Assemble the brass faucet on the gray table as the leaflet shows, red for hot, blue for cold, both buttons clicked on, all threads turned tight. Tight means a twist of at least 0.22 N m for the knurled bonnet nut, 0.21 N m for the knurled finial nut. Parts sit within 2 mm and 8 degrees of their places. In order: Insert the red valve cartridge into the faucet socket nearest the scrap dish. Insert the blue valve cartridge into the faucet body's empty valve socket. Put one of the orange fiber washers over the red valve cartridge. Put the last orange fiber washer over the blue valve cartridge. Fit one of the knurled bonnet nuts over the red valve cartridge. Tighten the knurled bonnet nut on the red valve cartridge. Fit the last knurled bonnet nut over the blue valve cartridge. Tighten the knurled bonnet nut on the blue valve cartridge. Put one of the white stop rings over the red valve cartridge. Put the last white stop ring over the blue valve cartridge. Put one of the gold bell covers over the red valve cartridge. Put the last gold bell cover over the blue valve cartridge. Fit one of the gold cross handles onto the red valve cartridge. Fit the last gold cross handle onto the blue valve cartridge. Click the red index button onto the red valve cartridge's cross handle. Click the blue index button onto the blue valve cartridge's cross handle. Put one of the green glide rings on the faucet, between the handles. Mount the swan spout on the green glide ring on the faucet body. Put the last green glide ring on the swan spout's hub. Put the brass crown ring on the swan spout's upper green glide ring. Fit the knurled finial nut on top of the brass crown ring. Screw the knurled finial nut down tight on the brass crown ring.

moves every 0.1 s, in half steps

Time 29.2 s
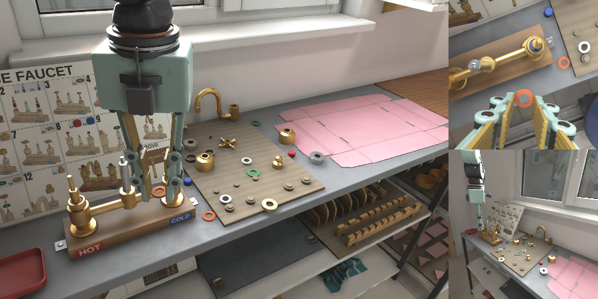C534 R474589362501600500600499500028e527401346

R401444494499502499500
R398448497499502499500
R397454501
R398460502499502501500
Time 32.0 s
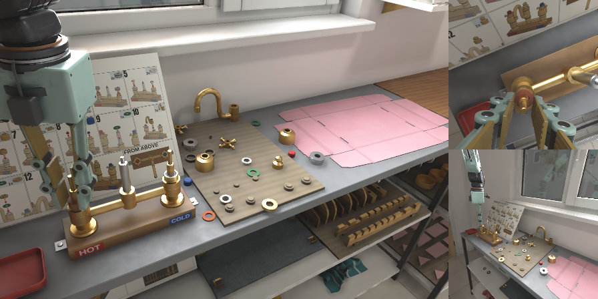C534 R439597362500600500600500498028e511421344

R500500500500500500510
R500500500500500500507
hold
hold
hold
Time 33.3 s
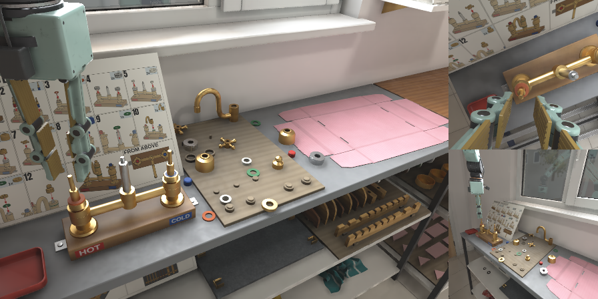C534 R441580362500600500600500496035e518410342

R558464502500516500500
R575474505500526500500
R582486509499532499500
R581496510500534497500
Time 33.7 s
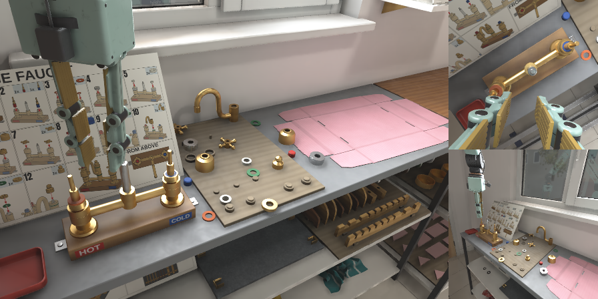C534 R456575364498600500597502477039e528399343

R579506512499536496500
R578512513499538496500
R573518517499538496500
R573526520500536497500
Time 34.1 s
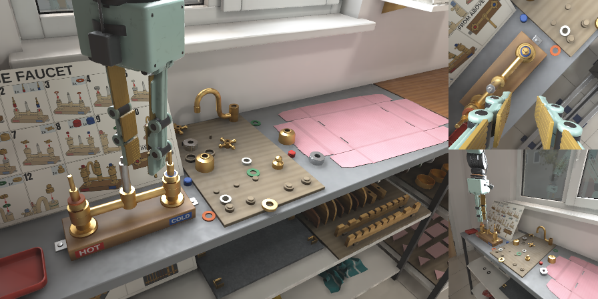C534 R472578367499600500588501452039e534394346

R569532522500536497500
R566538522500536497500
R561544524500536497500
R556548526500536497500
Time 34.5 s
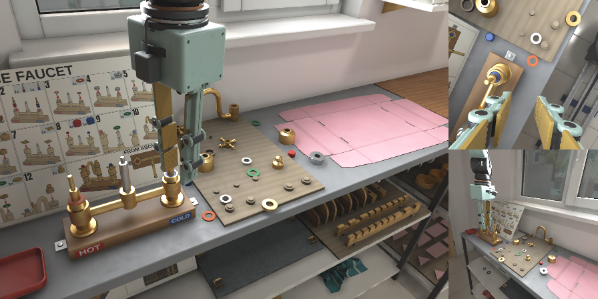C534 R486586372499600500572500430039e535395352

R552554527500536497500
R547558527501536499500
R537566528501530499500
R531570528501524499500
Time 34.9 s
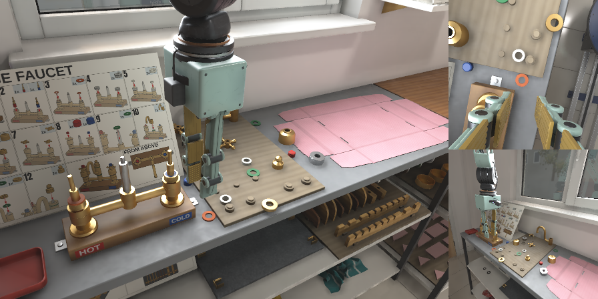C534 R495599378500600499553500415039e532402361

R521566524501516499500
R513554516
R504540507
R500530503501500501500
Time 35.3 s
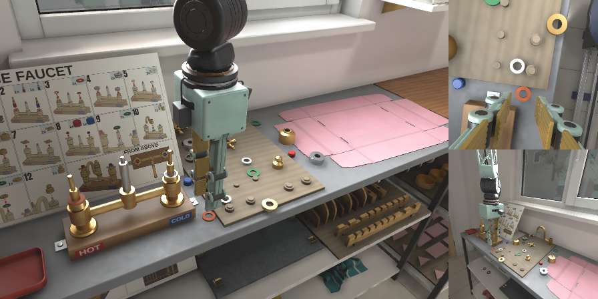C534 R497610381500600499549499413039e526411367

R500518500
hold
hold
hold
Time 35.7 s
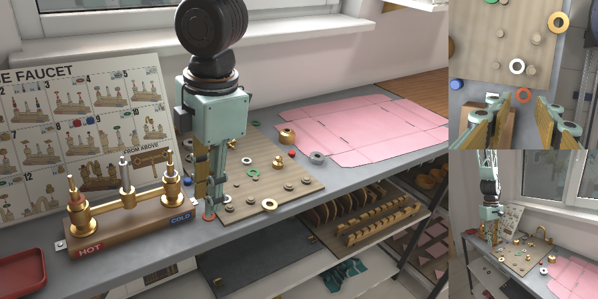C534 R497612381500600500548500413039e525413367

hold
R500510500
R500520500
R500528500
R500532500
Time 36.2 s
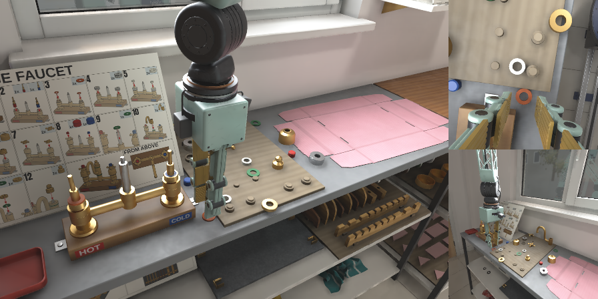C534 R497615381500600500548500413039e523416368

R500530500
R500526500
R501518499
R500512500
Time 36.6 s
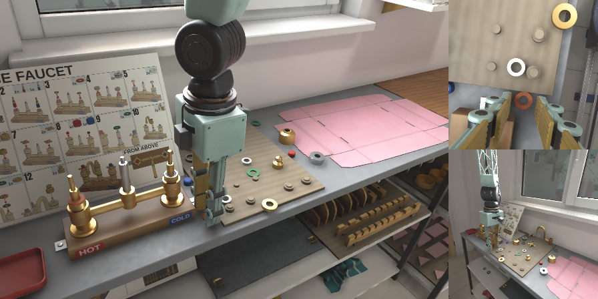C534 R497621381500600500548500413039e520421370

R500506500
R500502500
R500502500500500500485
hold
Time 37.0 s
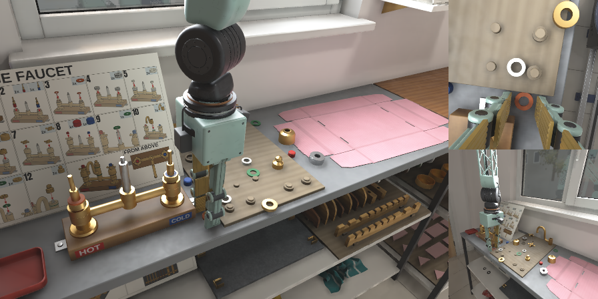C534 R497622381500600500548500413039e520422370

hold
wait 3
R500500500500500500495
hold
hold
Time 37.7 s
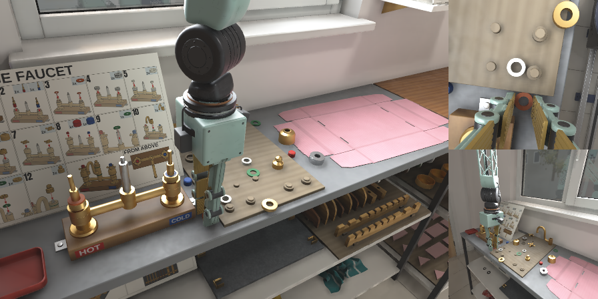C534 R497621381500600500548500413027e520422370

R500482500
R501460499
R507430493500496500500
R510412490500492500500
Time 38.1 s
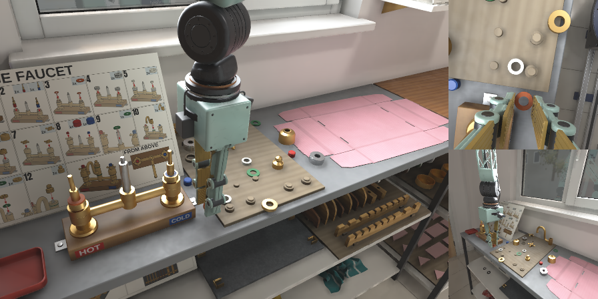C534 R498611380499600500550501413027e524415368

R504396490500486497500
R496392493499484496500
R476396501499482496500
R458402508497482497500
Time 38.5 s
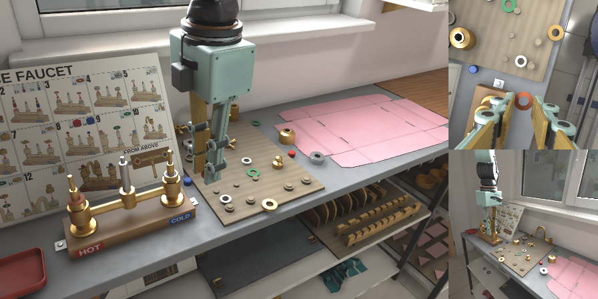C534 R495589379499600501560501420027e536397360

R441414517499482499500
R431430524499482499500
R429450525500488500500
R439474524500492500500
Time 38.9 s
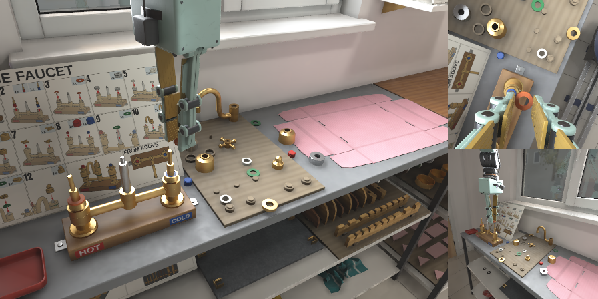C534 R482575383501600500568499427027e540392357

R457498517
R474514511
R490522504
R496522501
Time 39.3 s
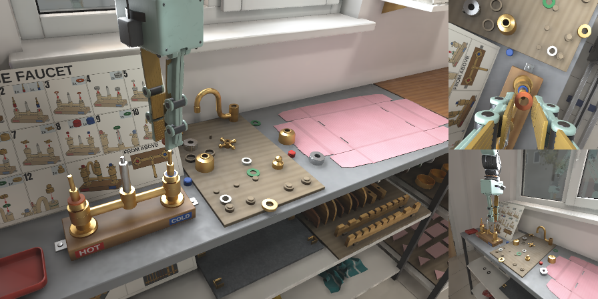C534 R477578385501600500569499428027e537395358

R500516500
hold
hold
hold
